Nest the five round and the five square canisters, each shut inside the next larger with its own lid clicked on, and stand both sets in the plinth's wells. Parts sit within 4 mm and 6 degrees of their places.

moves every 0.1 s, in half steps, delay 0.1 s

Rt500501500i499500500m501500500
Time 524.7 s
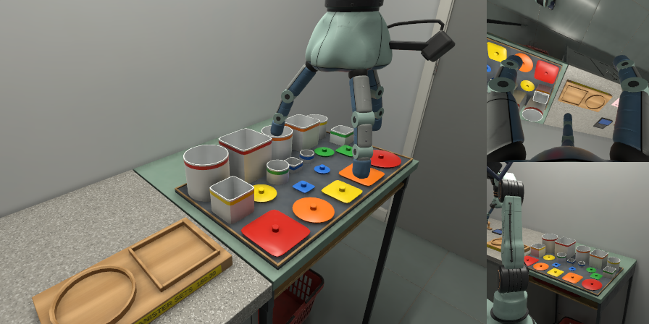C528 R530543343501600500417501444142t500418647i571541647m429541647e615482357

R500500502t500512500i490494500m510494500
hold
R502500501t500510499i491495499m509495499
Rt500507499i491495499m509495499
R500500500t500506500i490494500m510495500
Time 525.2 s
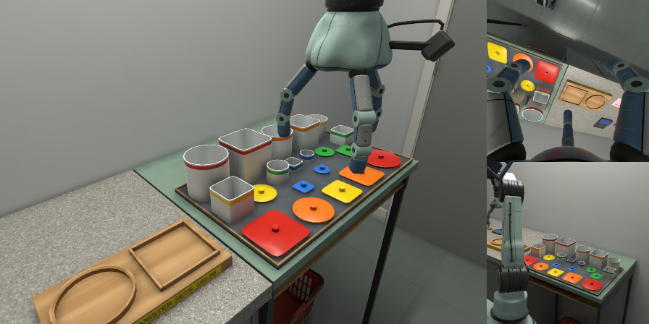C528 R530543343501600500417501444123t500430647i560535647m440535647e615482357

Rt500505500i490494500m510494500
Rt500506500i489494500m511494500
Rt500507500i490494500m510494500
Rt500508500i490494500m510494500
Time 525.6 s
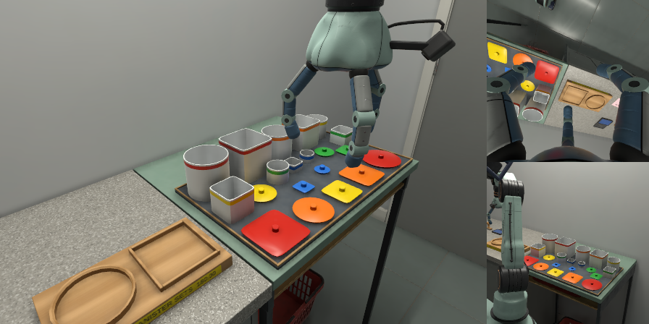C528 R530543343501600500417501444099t500438646i548528647m452528647e615482357

Rt500509500i490494500m510494500
Rt500509500i490494500m510494500
Rt500509500i490494500m510494500
Rt500511500i490494500m510494500
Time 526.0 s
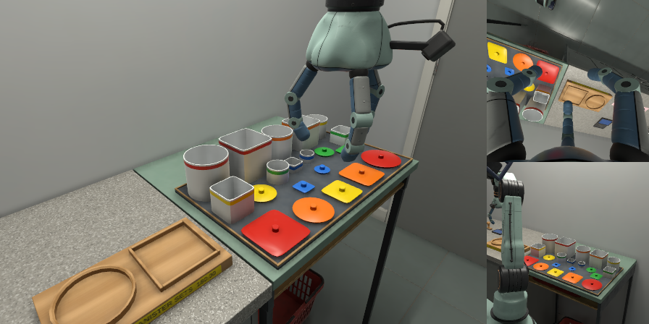C528 R530543343501600500417501444073t500449646i536521647m464521647e615482357

Rt500512500i489494500m511494500
Rt500512500i489494500m511494500
Rt500512500i490494500m510494500
Rt500512500i495497500m505497500
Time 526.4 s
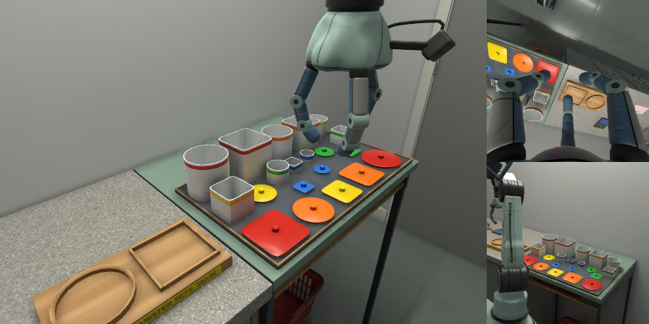C528 R530543343501600500417501444041t500465647i522513647m478513647e615482357

Rt500512500i496498500m504498500
Rt500502500i496498499m504498499
Rt500507497i487492494m513492494
Rt500503499i497498499m503498499
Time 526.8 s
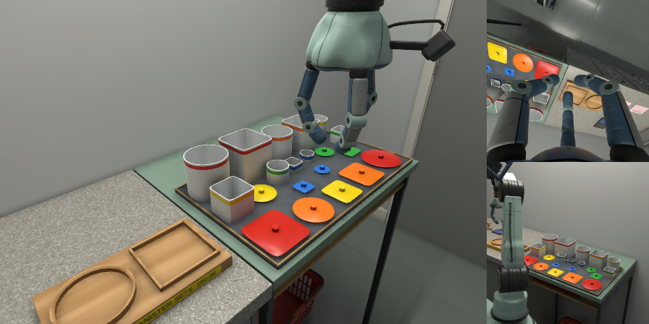C528 R530543343501600500417501444025t500476647i516509646m484509646e615482357

R502500510t500510497i491495496m508495496
R505502528500498500500t500501502i506504503m494504503
R513502550t500500501i501501500m499500500
R524502572500496500500t500498502i507504503m493504503
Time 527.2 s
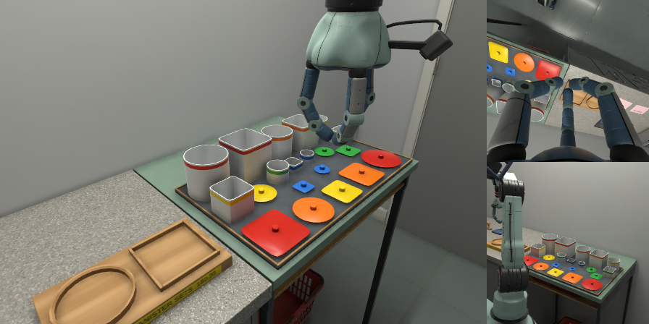C528 R531543347501600500418501443013t500482646i511507645m489507645e617481359

R535502588500494500500
R544504592502494500500
R551504588502496500500
R558504582502496500500
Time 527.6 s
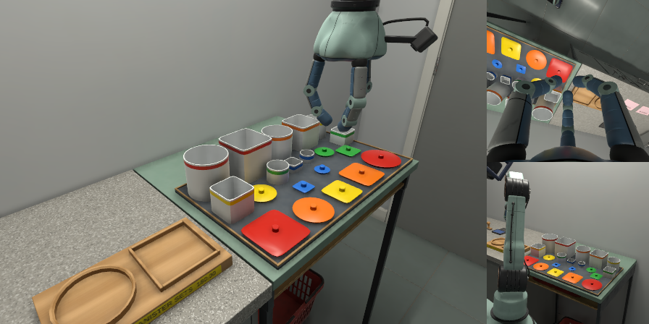C528 R538544366501600500420500440021t500481647i516509647m484509646e627478365

R564502581502494500500
R567502578502494500500
R570504575502494500500
R571504571502494500500
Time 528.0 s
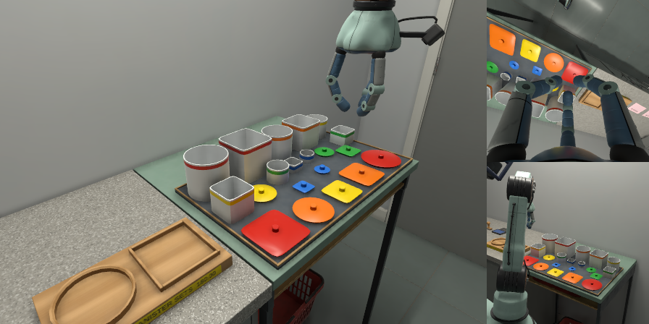C528 R552545384500600500423500437022t500481647i516509647m484509647e639475366

R575504568
R579504567501496498500
R583504566501494498500
R582504562502494500500
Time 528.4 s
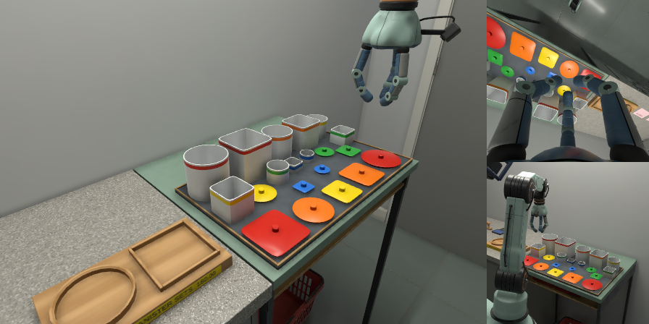C528 R567546398500600500425500434022t500481647i516509647m484509647e647474364

R583502560502494500500
R584502555501494498500
R571504546501496498500
R554502534
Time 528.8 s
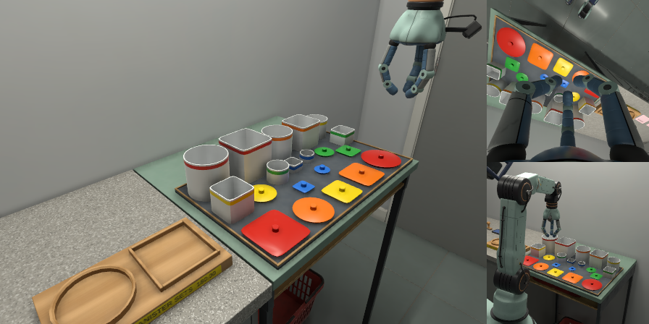C528 R587546412499600499428499431022t500481647i516509647m484509647e655473358

R532500521
hold
R503502503
hold
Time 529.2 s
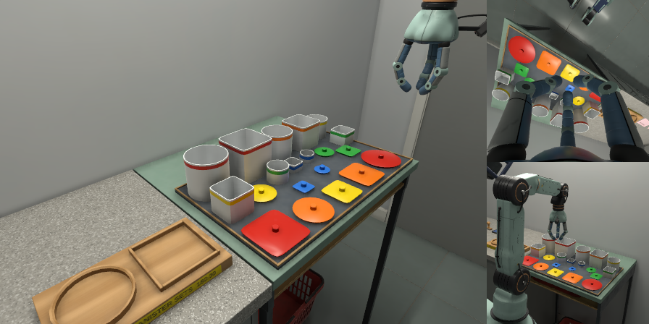C528 R593547416500600500428500430022t500481647i516509647m484509647e656473357

R500500500
B503502502
B511507508
B524516517
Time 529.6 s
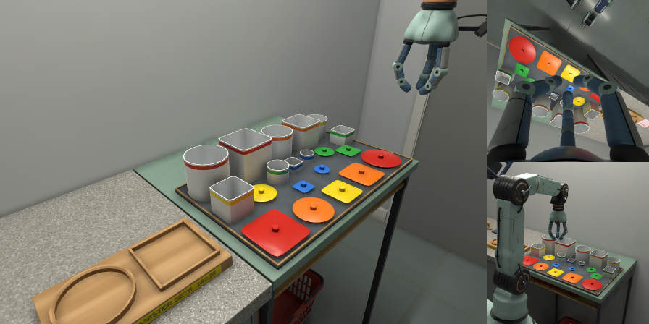C528 R593547416500600500428500430022t500481647i516509647m484509647e656473357

B536524526
B543529531
B545531533
B541528530
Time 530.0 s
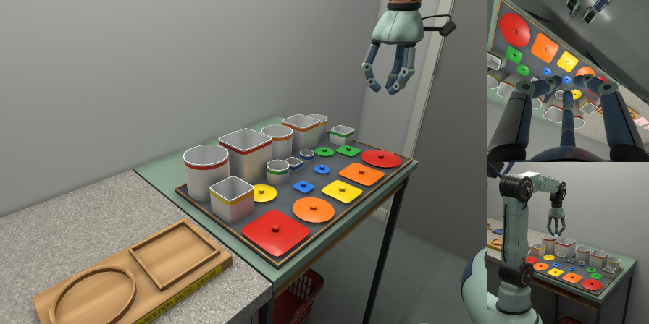C528 R573547418500600500433500425022t500481647i516509647m484509647e640473363

B534524525
B523515517
B510507508
hold
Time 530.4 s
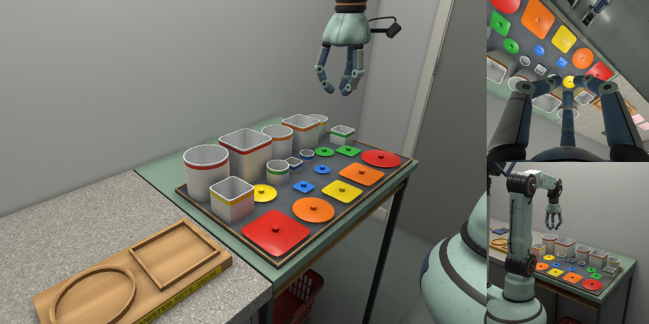C528 R550547418500600500439500420022t500481647i516509647m484509647e622473369

hold
hold
hold
hold
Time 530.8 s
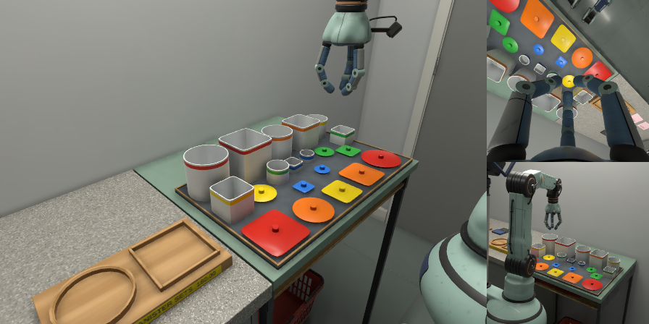C528 R552547418500600500440500420022t500481647i516509647m484509647e622473369

hold
hold
R495518503
R487540507
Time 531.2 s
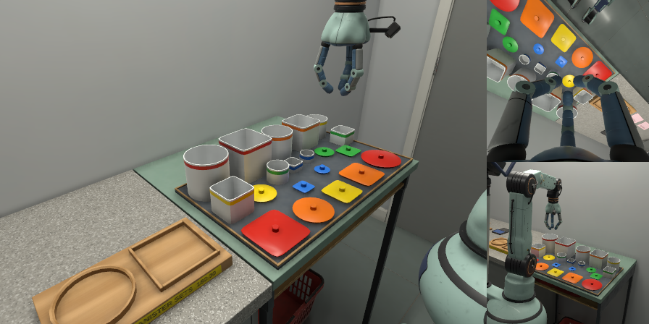C528 R551547418500600500440500420022t500481647i516509647m484509647e622473369

R482564509
R478582512
R474592513
R473596515
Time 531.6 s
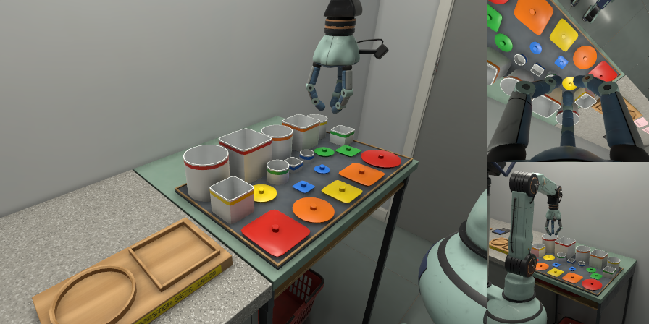C528 R547562420500600500439500420022t500481647i516509647m483509647e614473375

R475594515
R475594515
R474594513
R474594513
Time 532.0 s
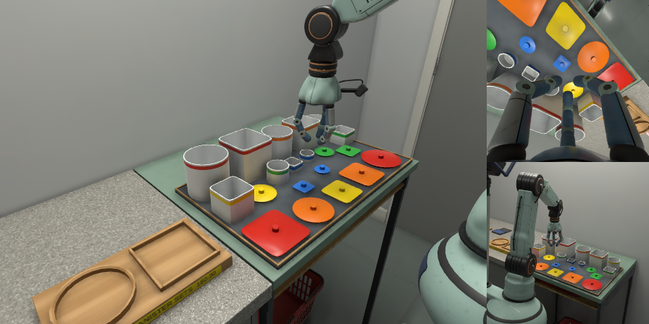C528 R541583423501600500439500420022t500481647i516509647m483509647e602477383

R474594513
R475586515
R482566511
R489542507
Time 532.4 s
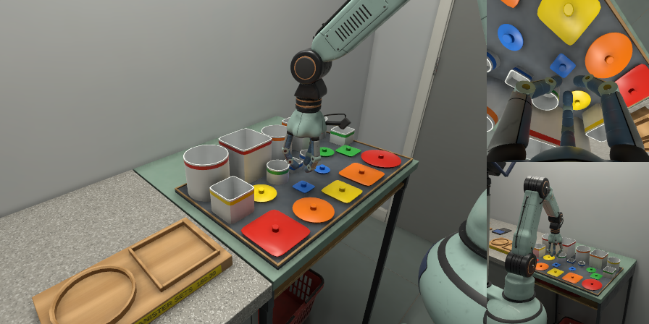C528 R536603426501600500439500420022t500481647i516509647m483509647e589482391

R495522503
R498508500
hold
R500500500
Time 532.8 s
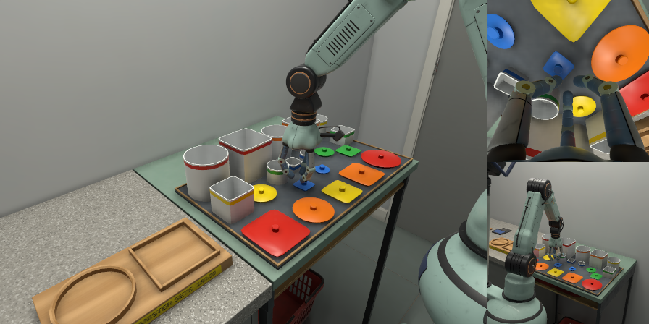C528 R535607426500600500439500420022t500481647i516509647m483509647e587483393

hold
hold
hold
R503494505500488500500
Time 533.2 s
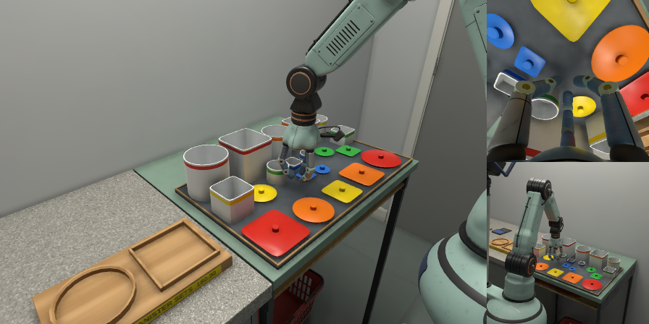C528 R535607427500600500439500420022t500481647i516509647m483509647e587483393

R505488511500476500500
R508492516500470500500
R509500518500468500500
R508506516500468500500
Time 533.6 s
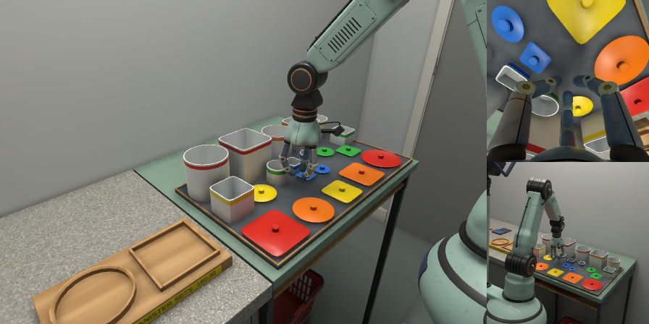C528 R536605429500600500452500412022t500481647i516509647m483509647e588483393

R508508515500470500500
R506504509500482500500
R503502503
hold
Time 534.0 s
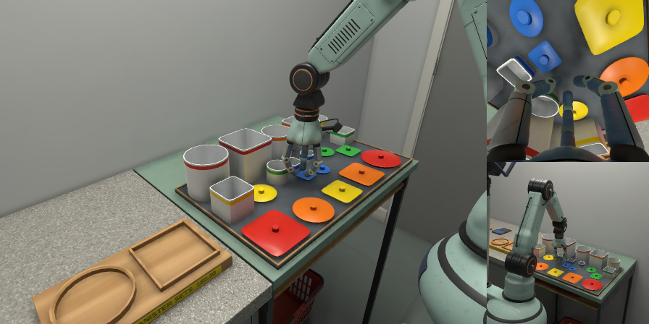C528 R537607432500600500471499404022t500481647i516509647m483509647e588484394

hold
hold
R500500502
hold
R500500500
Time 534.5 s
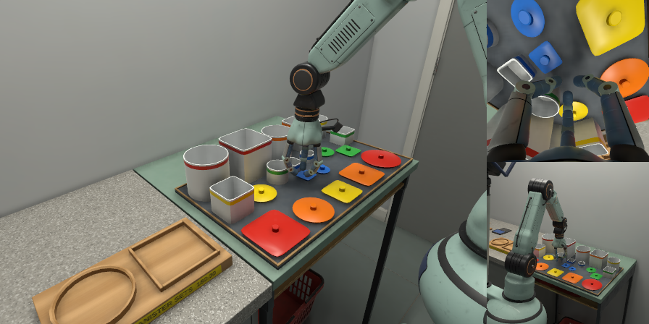C528 R537607432500600500471500404022t500481647i516509647m483509647e588484394

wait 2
R511502520500492500500
R523504542502482500500
R528512553502478500500
R525522551500478500500
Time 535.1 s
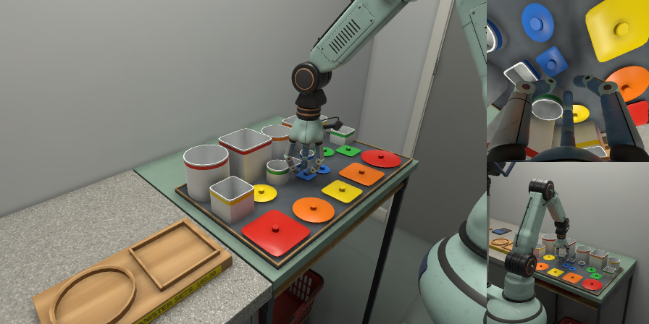C528 R540607438500600500479500402022t500481647i516509647m483509647e589485398

R517526533500486498500
R505526511
R500516500
hold
